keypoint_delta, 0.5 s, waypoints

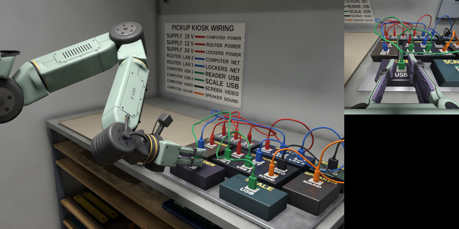R 49 326 745, 68 38 63, 68 0 -73, 30. Base. Camera 1207, 0 28 96, 100 1 0

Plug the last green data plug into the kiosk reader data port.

R477473477481511512509511483 B500500500
